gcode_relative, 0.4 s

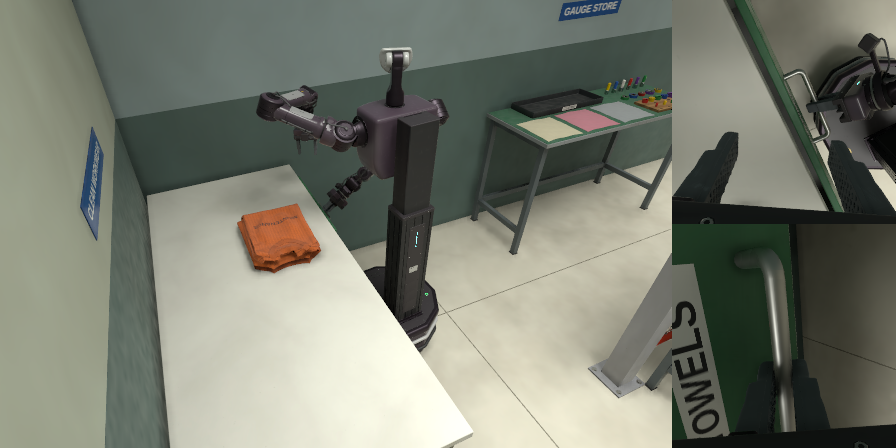R 339 208 687, 5 82 -57, -4 -57 -82, 12. L 421 239 1001, 0 0 -100, -56 -83 0, 67. Base. Camera -1276 917 1921, 72 -35 -60, -45 -89 -3

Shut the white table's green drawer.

T1 G91 G1 X0.2 Y4.9 Z0.1 A0.0 B0.0 C0.0 S6.8
